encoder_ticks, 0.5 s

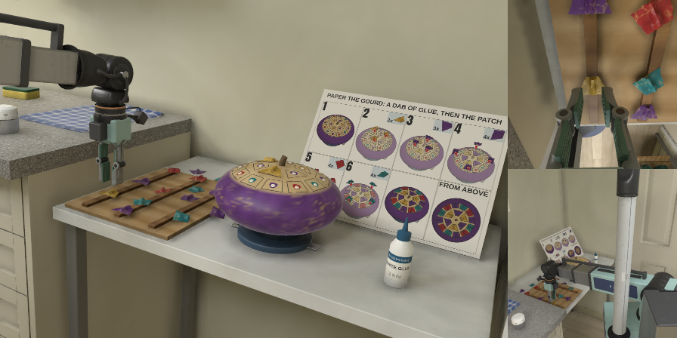R joints -56 83 91 85 0 -82 -6, 405 525 857, 0 1 -100, 88 -47 0, 24. Torso joints 673. Base. Camera 683 -514 1215, 3 96 -29, 100 -1 8
1412,2991,91,85,2050,1112,1979,24,673,0,0,2048

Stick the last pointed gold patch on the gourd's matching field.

1412,2968,92,86,2050,1136,1979,24,673,0,0,2048
